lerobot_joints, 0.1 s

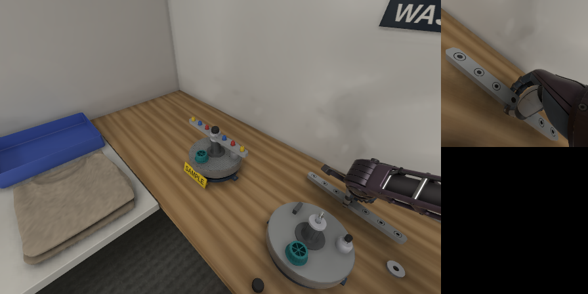R joints 98 20 -123 80 61 -61 100, 622 -97 48, 0 0 -100, 92 -40 0, 24, tips 13 20 104, 20 57 105, 5 57 105, -8 33 51, -18 33 46. Torso joints 606. Base. Camera 125 43 539, 66 40 -63, 52 -85 0
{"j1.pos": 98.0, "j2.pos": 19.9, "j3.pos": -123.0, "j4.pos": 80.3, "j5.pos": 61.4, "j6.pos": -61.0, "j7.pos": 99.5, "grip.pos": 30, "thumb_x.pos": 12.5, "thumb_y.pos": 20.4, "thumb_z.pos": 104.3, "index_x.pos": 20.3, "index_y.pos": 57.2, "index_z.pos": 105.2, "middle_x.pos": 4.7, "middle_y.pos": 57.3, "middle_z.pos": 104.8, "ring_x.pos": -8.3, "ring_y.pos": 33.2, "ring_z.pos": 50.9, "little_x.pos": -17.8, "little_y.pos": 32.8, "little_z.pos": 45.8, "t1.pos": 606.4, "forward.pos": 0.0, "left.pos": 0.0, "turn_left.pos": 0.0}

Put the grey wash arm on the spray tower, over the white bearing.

{"j1.pos": 104.0, "j2.pos": 22.7, "j3.pos": -120.9, "j4.pos": 91.6, "j5.pos": 62.7, "j6.pos": -66.7, "j7.pos": 101.5, "grip.pos": 12, "thumb_x.pos": 14.5, "thumb_y.pos": 41.2, "thumb_z.pos": 97.8, "index_x.pos": 18.9, "index_y.pos": 47.1, "index_z.pos": 102.3, "middle_x.pos": 4.4, "middle_y.pos": 47.3, "middle_z.pos": 100.9, "ring_x.pos": -8.3, "ring_y.pos": 33.3, "ring_z.pos": 50.1, "little_x.pos": -17.4, "little_y.pos": 32.8, "little_z.pos": 45.0, "t1.pos": 606.4, "forward.pos": 0.0, "left.pos": 0.0, "turn_left.pos": 0.0}
